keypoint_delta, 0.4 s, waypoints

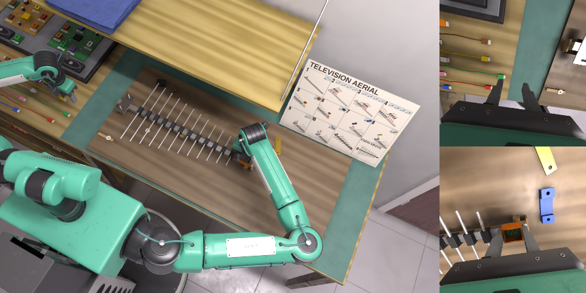R 151 1274 498, -1 100 -1, 89 0 -45, 39. L -526 1221 722, 1 100 1, 89 0 -45, 40. Base. Camera 1343, 4 92 40, 100 -4 0

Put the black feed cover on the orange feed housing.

R501502500487500508513500494 L500500500
